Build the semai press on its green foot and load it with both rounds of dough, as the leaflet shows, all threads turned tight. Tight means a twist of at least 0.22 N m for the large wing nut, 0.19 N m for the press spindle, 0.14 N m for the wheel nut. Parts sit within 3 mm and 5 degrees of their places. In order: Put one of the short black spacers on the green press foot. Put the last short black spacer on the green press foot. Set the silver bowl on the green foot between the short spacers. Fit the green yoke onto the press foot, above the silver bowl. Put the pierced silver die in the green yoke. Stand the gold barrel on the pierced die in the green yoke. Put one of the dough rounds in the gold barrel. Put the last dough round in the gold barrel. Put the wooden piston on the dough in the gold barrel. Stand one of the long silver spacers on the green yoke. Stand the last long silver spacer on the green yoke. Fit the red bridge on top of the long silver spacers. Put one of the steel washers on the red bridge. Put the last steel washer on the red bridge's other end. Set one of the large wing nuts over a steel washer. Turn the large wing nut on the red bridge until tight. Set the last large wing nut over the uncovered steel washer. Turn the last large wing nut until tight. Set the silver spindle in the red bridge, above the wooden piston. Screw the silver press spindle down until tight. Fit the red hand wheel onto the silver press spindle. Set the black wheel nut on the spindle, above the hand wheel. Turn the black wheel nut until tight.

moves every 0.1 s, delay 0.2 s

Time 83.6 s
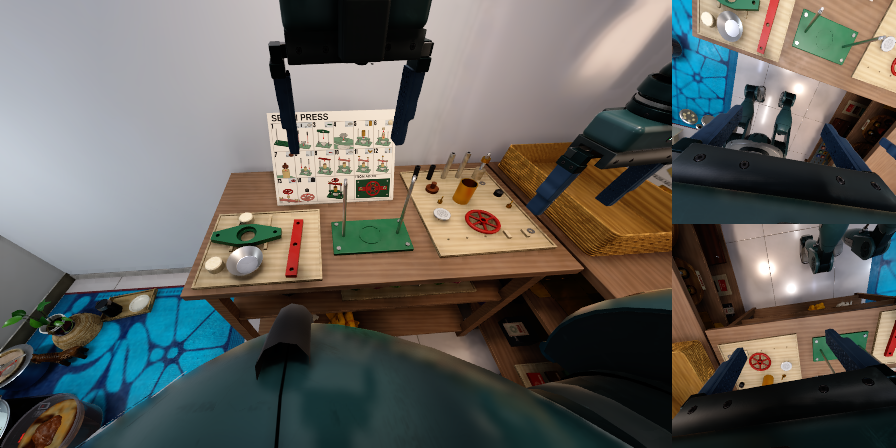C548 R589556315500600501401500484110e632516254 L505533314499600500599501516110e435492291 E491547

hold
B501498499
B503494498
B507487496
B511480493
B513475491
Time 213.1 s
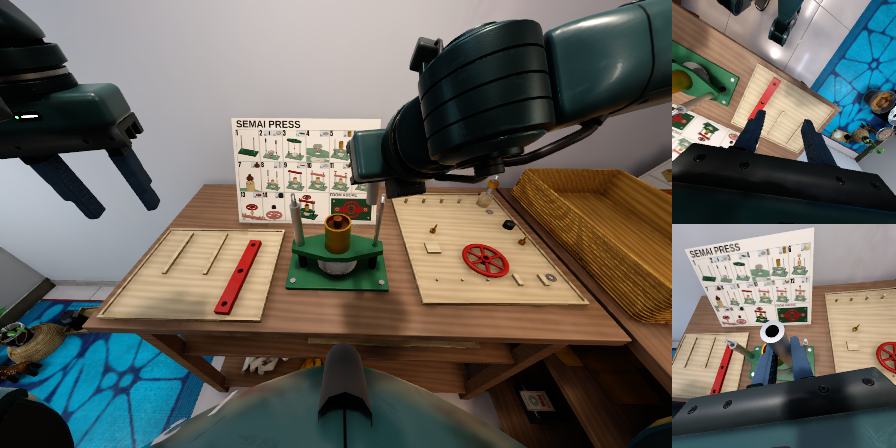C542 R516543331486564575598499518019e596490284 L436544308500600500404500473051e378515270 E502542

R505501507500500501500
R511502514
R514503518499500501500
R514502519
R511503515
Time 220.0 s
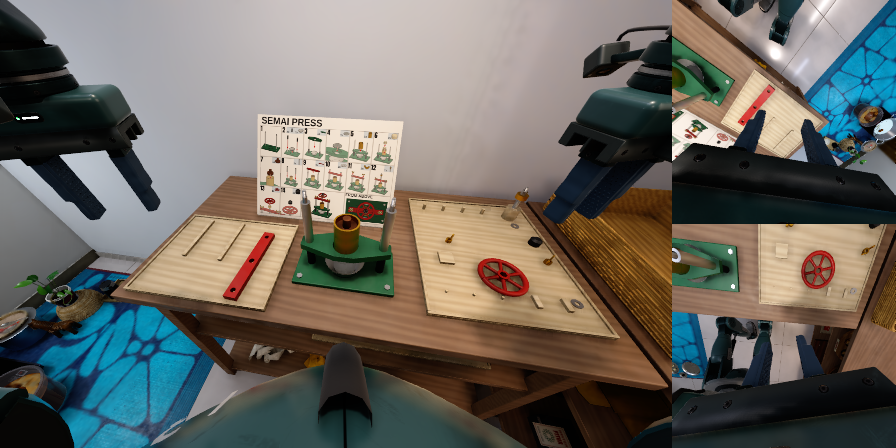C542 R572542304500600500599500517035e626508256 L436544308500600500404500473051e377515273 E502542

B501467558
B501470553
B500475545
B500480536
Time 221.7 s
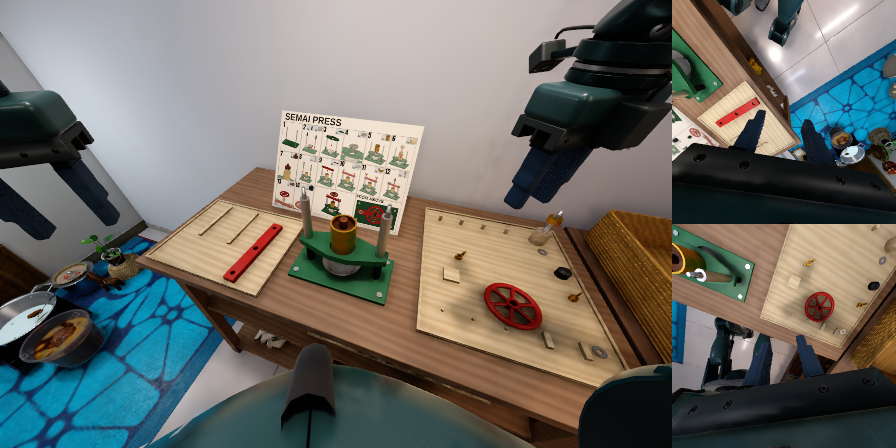C542 R560542314500600500595500532035e621508277 L425544297500600500409500458051e373515250 E493542

hold
hold
hold
hold
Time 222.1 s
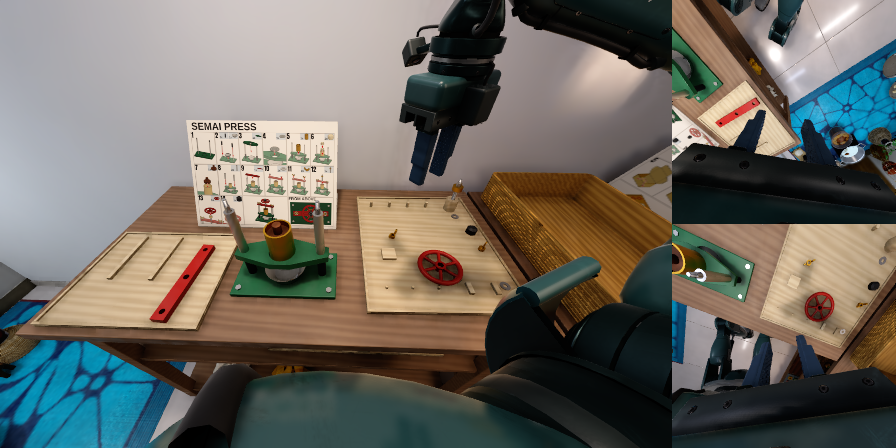C542 R535542327500600500582500557035e604508308 L411544274500600500424500435051e373515214 E477542

hold
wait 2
R505505505500501500500 L501506508500503500500
R511511512500502500500 L501514517500507500497
R519520520500504500500 L502524529501511501500
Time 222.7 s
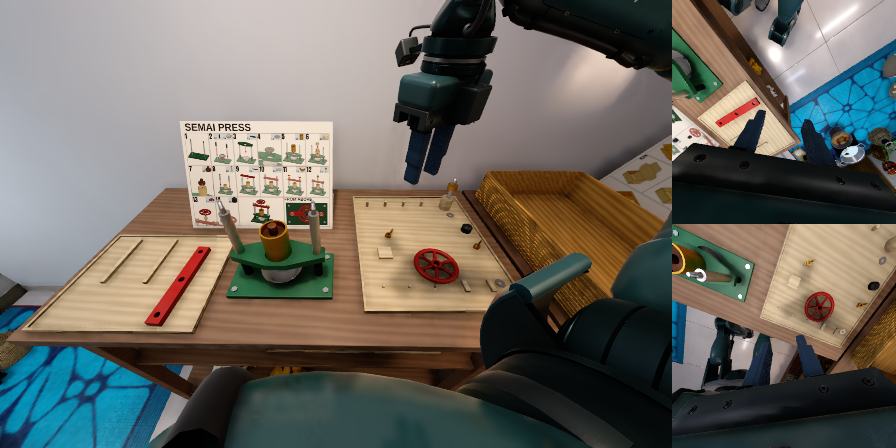C542 R534542328500600500582500558035e604508310 L410545273500600500424500435051e373515213 E476542

R525526526500506500500 L503531538502515501500
R529530530500506500500 L504537545502518501500
R531533533500507500500 L504541549502519501497
R533533534500507500500 L504543550502520500500e506508538
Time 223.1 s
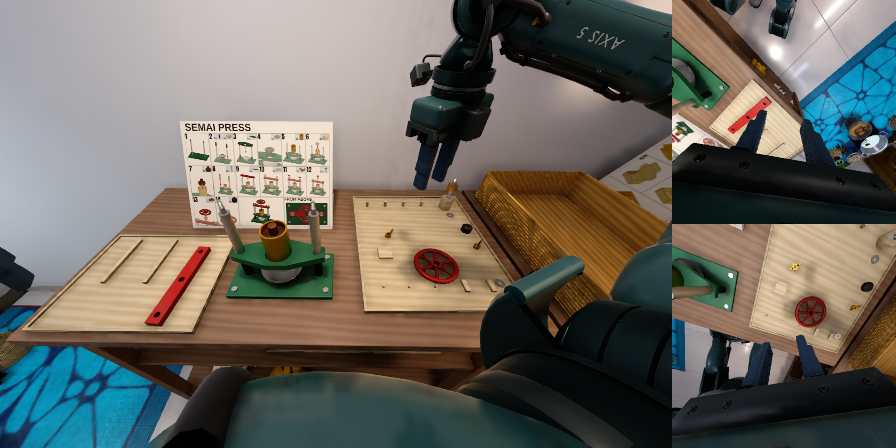C542 R543551337500600500586500552035e608516308 L411556286499600501413500450048e374516221 E476542

R533533534500507500500 L504542550502520500500
R533534535500507500500 L505542550502521500500
R533534535500507499500 L505542549502520500497
R532534534501507499500e501506500 L504539546503518500500
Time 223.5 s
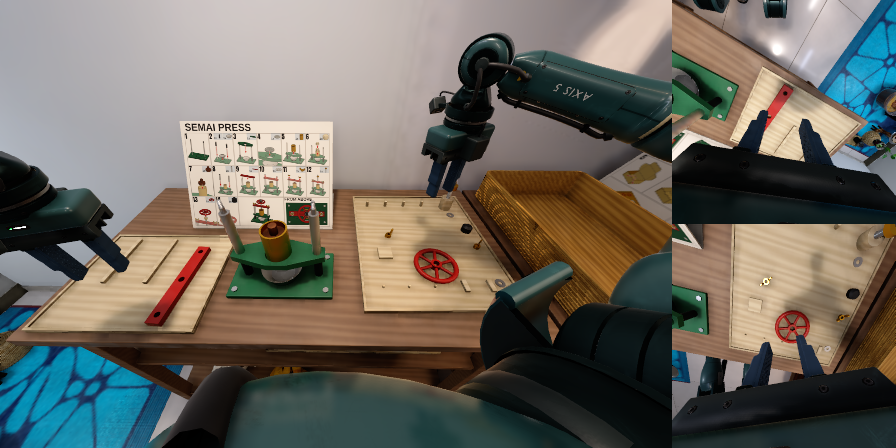C542 R557566352499600499591501542035e613526306 L413574307499600503403500478045e376519238 E476542

R532533534501507500500e500504501 L503534540503516500500
R533532535501507500500e497505505 L503525530502513500500
R532533535501507500500 L502516520501508500500
R532533535501507500500 L501508511501504500500
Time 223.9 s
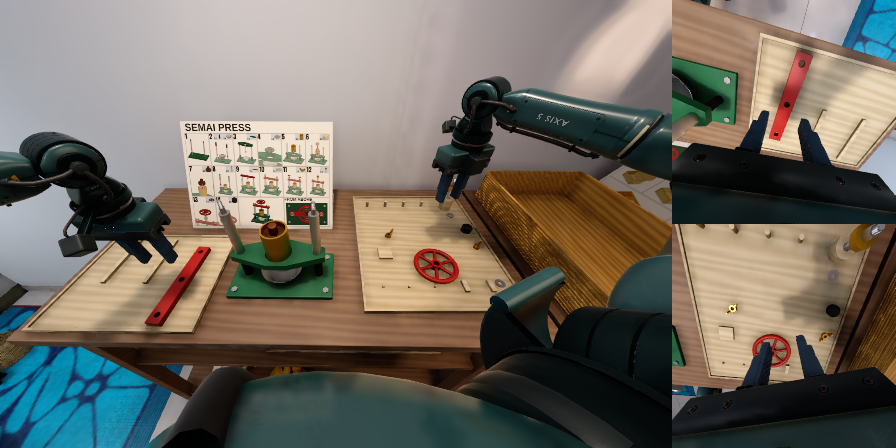C542 R571580367500600499595501532035e614529305 L415590325500600506400500504042e382527254 E476542

R532533535500507500500
R529530532501507500500
R524526528501506500500
R517519522501504500500
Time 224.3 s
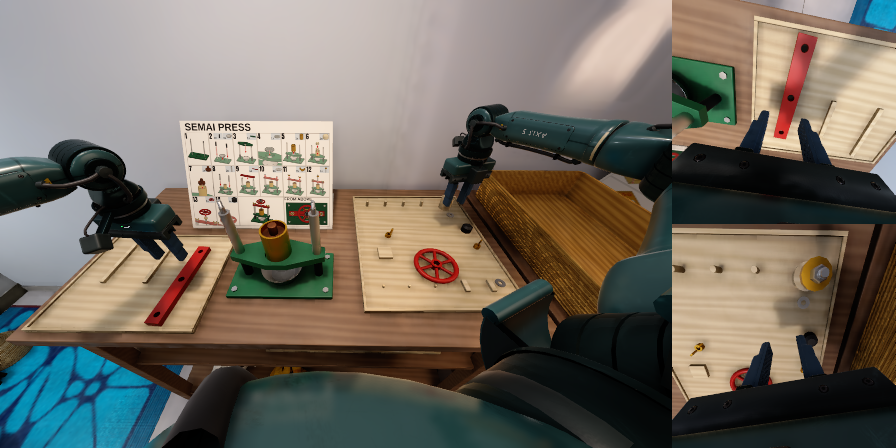C542 R586595381500600499598500522035e610531310 L415592329501600507400500509042e384529258 E476542

R511512515501503500500
R505505508
hold
hold
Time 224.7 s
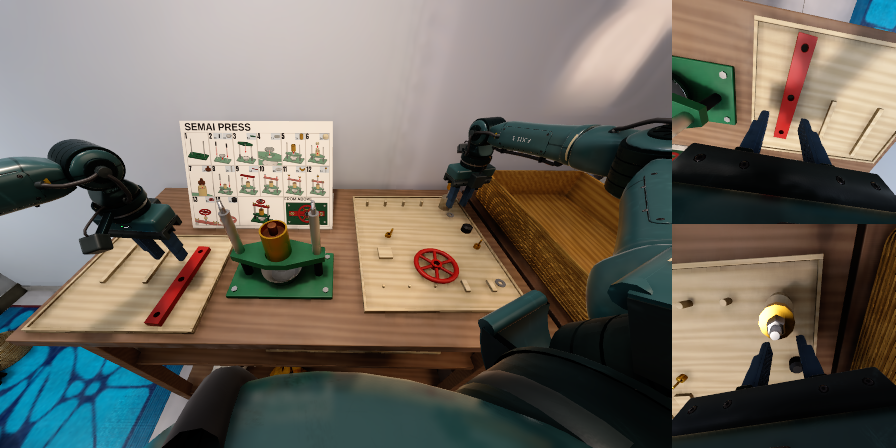C542 R593602389500600500599500516035e605532317 L415592329501600507400500509042e384529258 E476542

hold
R500500500 L498508501
L497517501
L496526502
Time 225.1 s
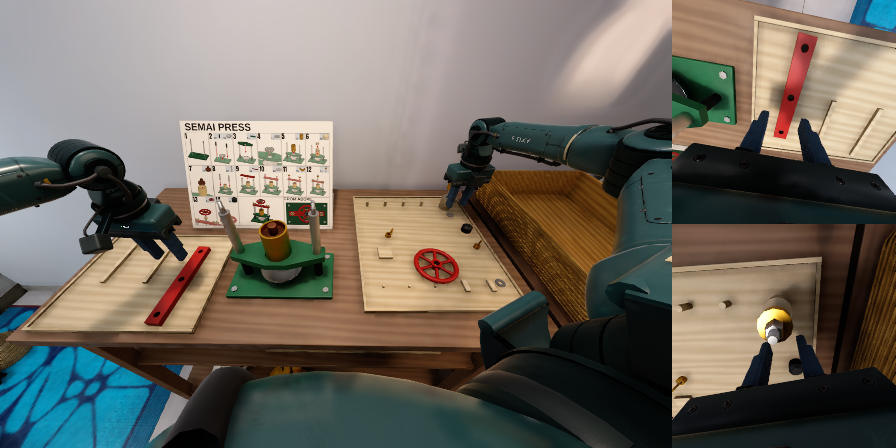C542 R593602390500600500599500516035e604532317 L415593330501600507400500509042e384529258 E476542

L496531502
L496533502
L496530502
L498523502
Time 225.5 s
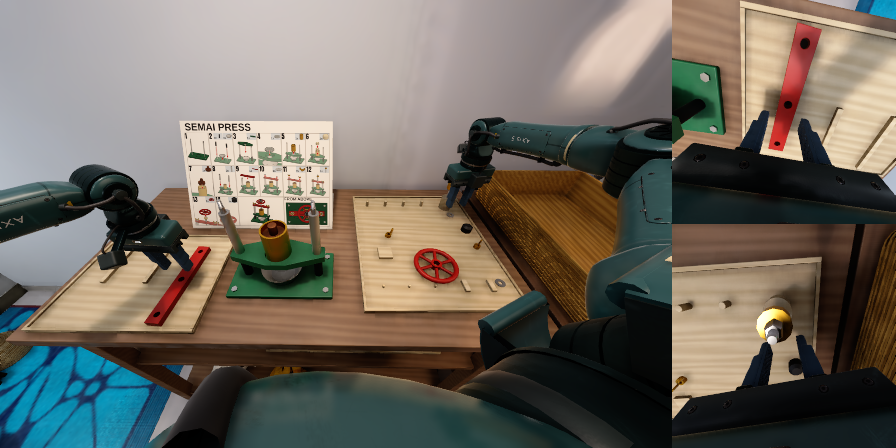C542 R593602390500600500599500516035e604532317 L413604330501600507400500509042e384534259 E476542

L499516501
L500509500
hold
L500500500
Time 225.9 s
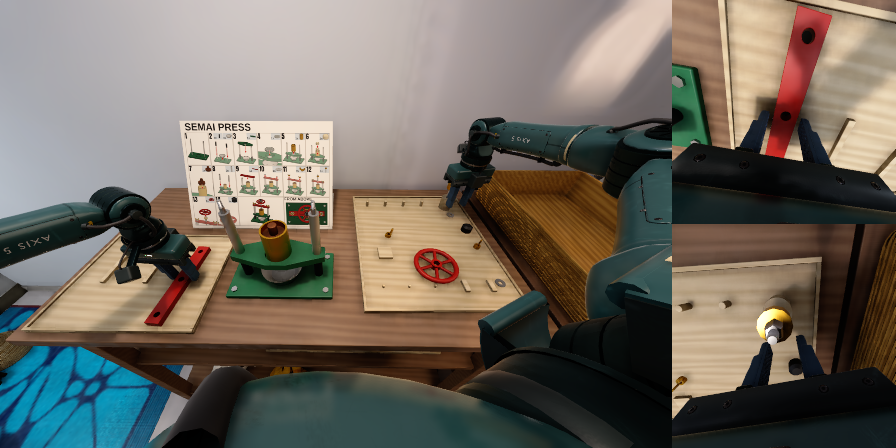C542 R593602390500600500599500516035e604532317 L412613331501600507400500509042e385539260 E476542

L500499500500500501460
L500500500500500500460
L500500500500500500462
hold
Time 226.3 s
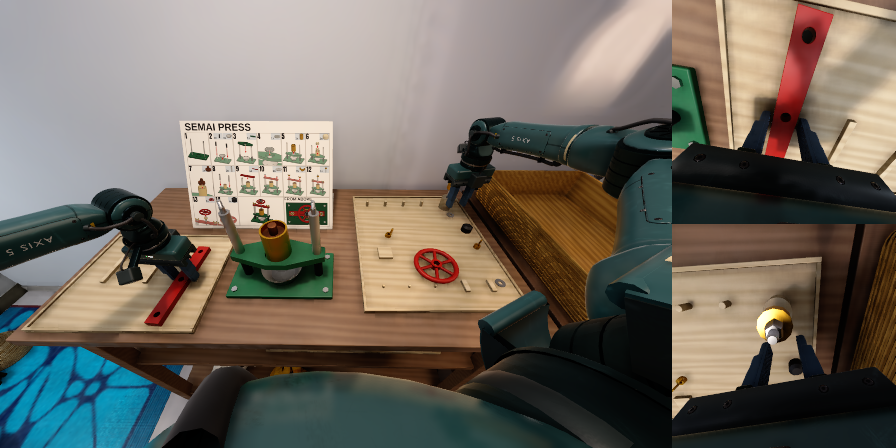C542 R593602390500600500599500516035e604532317 L412613331500600507400500509034e385540260 E476542

hold
hold
L500491500
L500481500e499488498
L500467500e498481496
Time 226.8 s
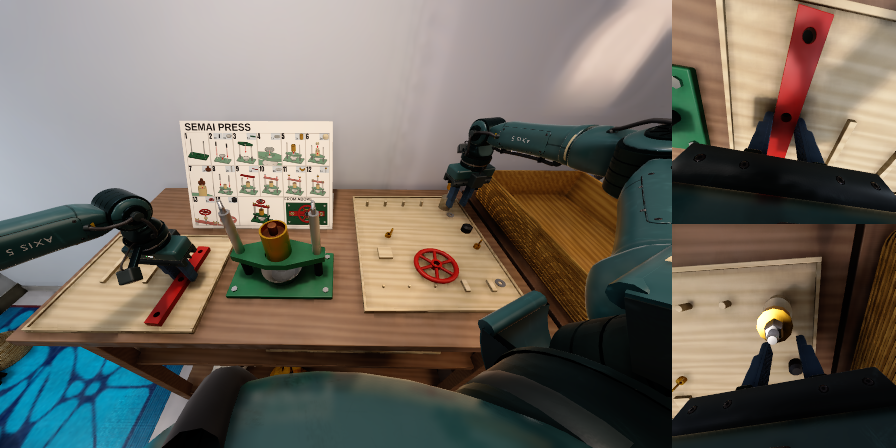C542 R593602390500600500599500516035e604532317 L412613331500600507400500509030e385540260 E476542

L500456500
L500449500
L501447500
L501447500
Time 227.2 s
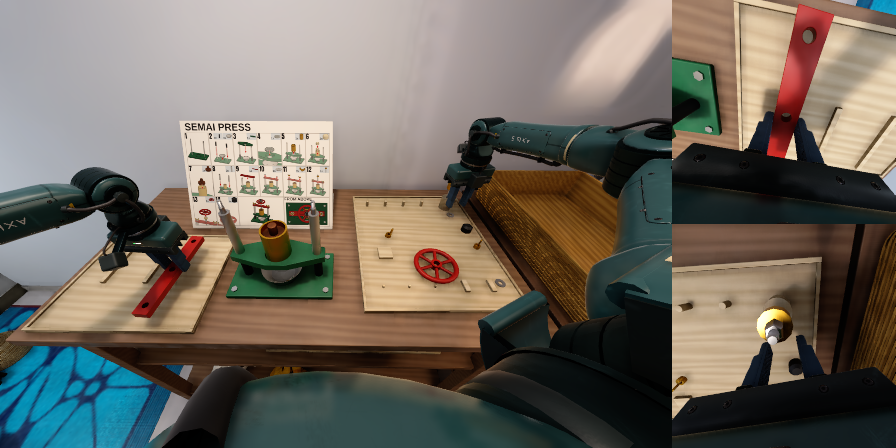C542 R593603390500600500599500516035e604532317 L412601331500600507400500509030e384533259 E476542

L501446500500501500500
L503446499500503500500
L508447499500506500500
L519449499500515499500
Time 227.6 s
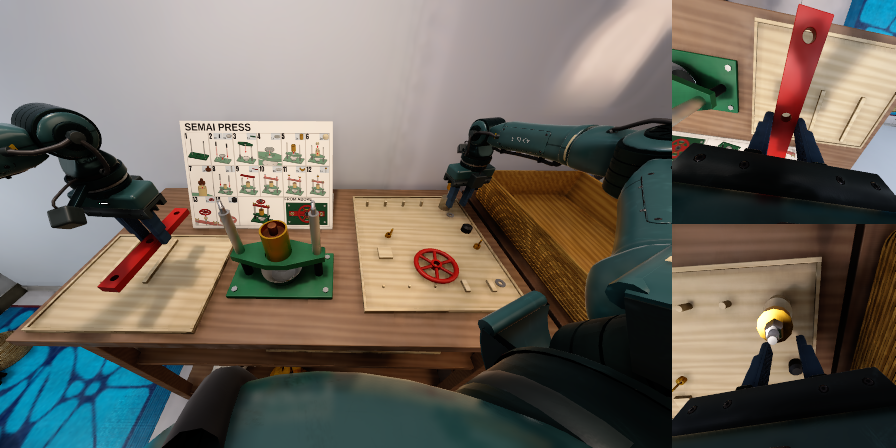C542 R593603390500600500599500516035e604532317 L413578331500600507400500509030e385524257 E476542

L531454499500525499500e515478509
L545465498500535500500
L555476498500541500500
L560490498500542500500
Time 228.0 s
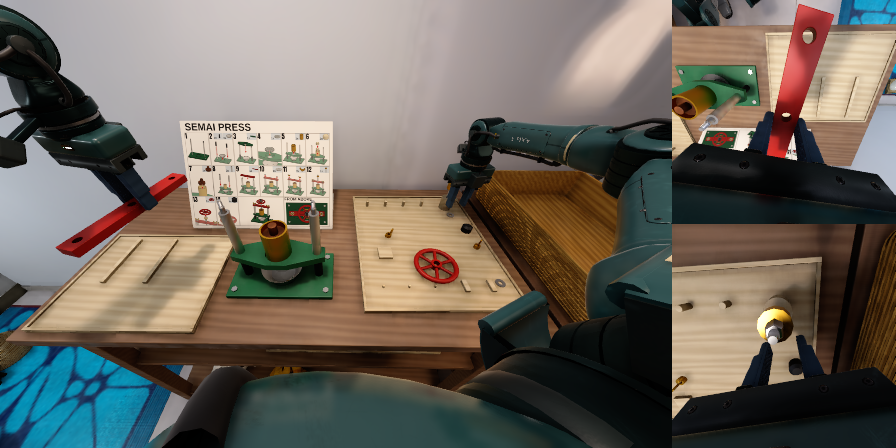C542 R593603390500600500599500516035e604532317 L420557331503600507405500531030e389514259 E476542

L561501498500542500500
L560507498500541500500
L558508498500540499500
L550507498500534499500
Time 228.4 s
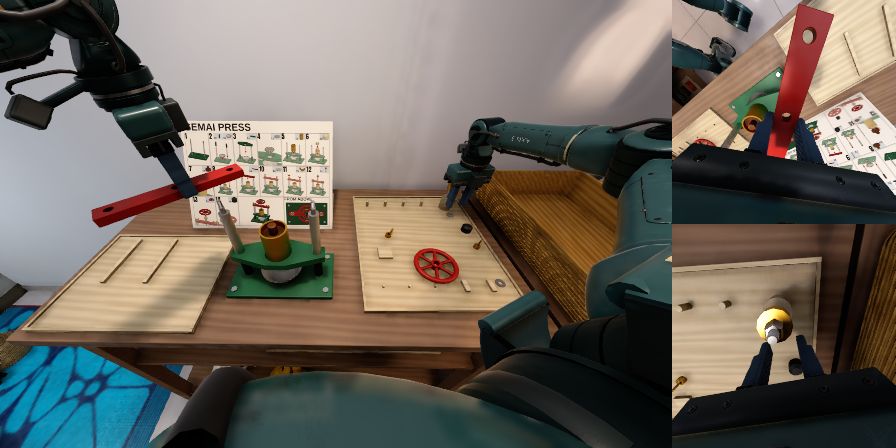C542 R593603390500600500599500516035e604532317 L445551330505600504441500581030e399512268 E476542

L540506498500527499500
L529503499500520500500
L518502499500512500500
L509501499500506500500
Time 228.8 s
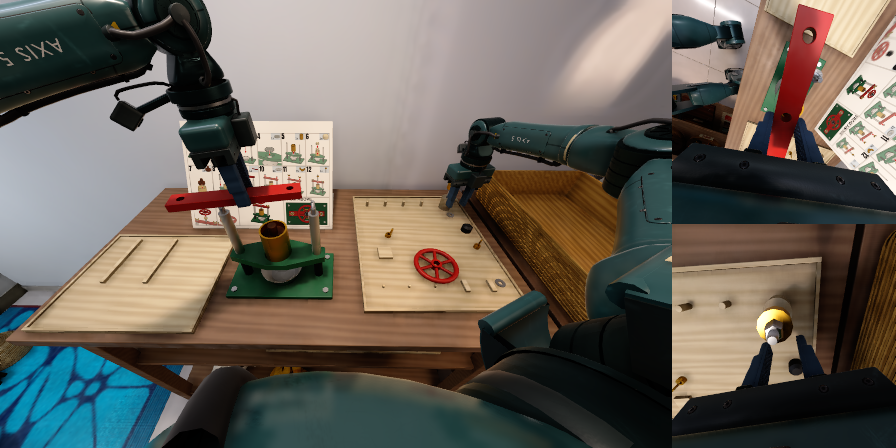C542 R593603390500600500599500516035e604532317 L465554329507600501484500599030e410514277 E476542

L504500500501503500500
hold
L500499500500500500500
hold
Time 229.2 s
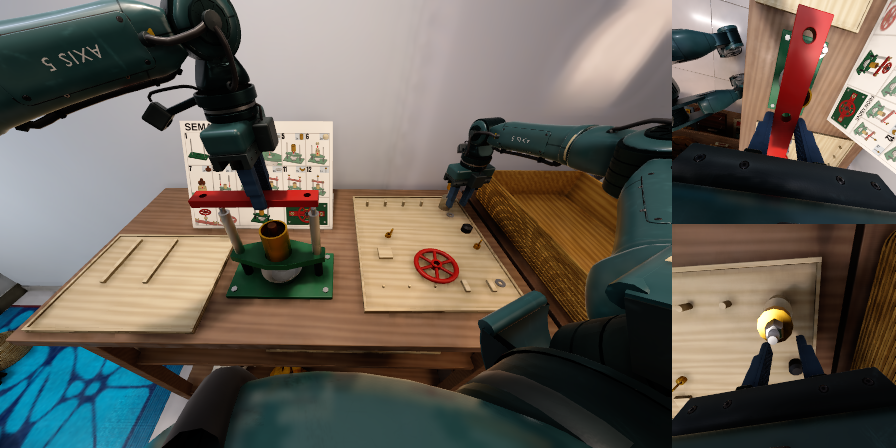C542 R593603390500600500599500516035e604532317 L472555329507600500501500600030e414515279 E476542

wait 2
L501502507500500499500
L502504514500500498500
L502505515
L501504511500501499500
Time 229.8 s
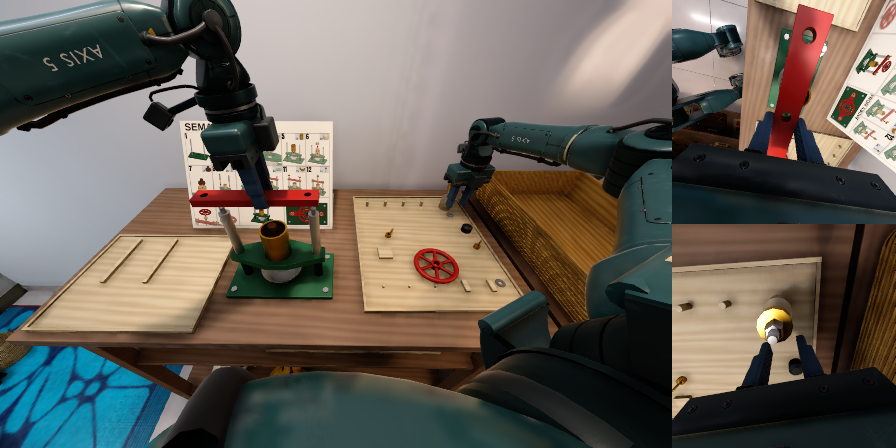C542 R593602390500600500599500516035e604532317 L472555330508600500501500600030e414515280 E476542

L501505506
L500507502
L501509500
L500511500
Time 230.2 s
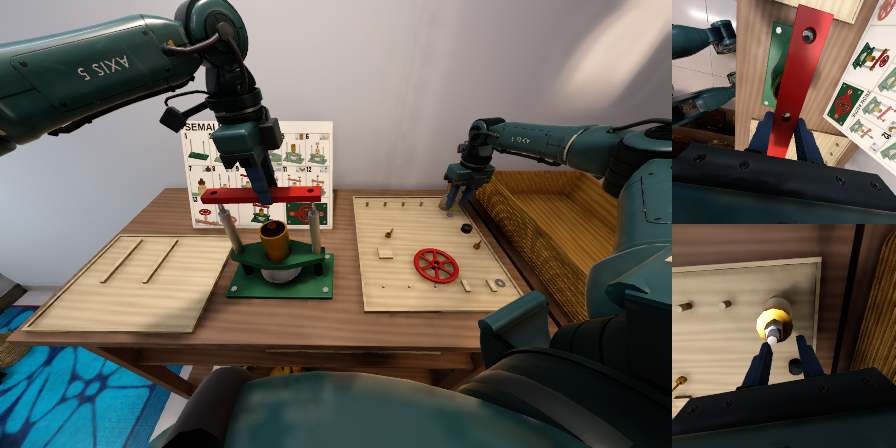C542 R593603390500600500599500516035e604532317 L473558335509600500502500600030e417517282 E476542

L500513500
L500514500
L500512500
L500509500
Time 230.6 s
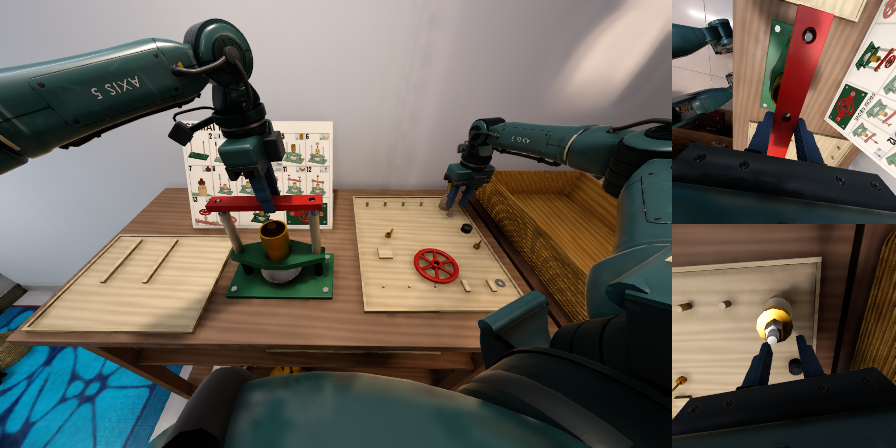C542 R593603390500600500599500516035e604532317 L473563335509600500502500600030e416519282 E476542

hold
L500504500
hold
hold
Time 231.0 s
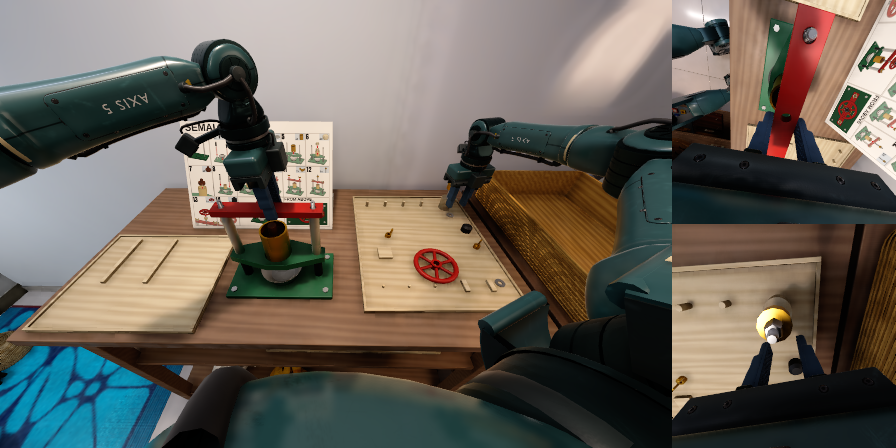C542 R593603390500600500599500516035e604532317 L473566335509600500503500600030e416521282 E476542

L500504500500499499512
hold
L499502500500500499500
L500500500
hold
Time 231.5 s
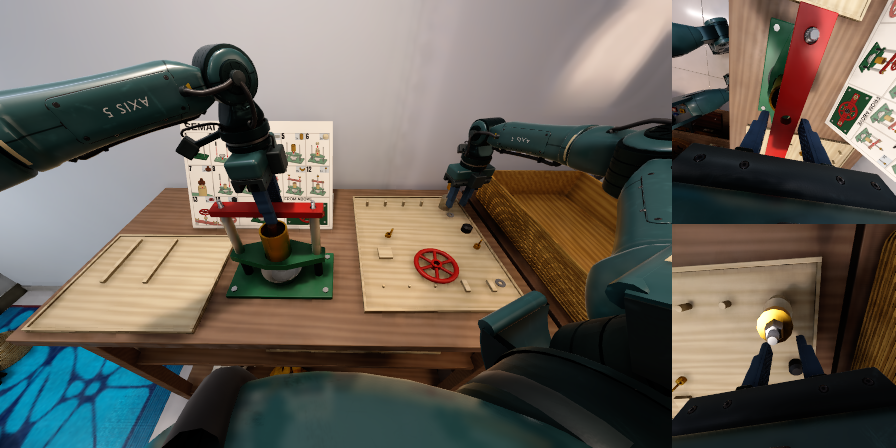C542 R593603390500600500599500516035e604532317 L473567335509600500502500600042e415521282 E476542

hold
hold
R500501500505503500500 L499490500
R499501499512506501500 L497480499
R500501498519508502500 L491472492
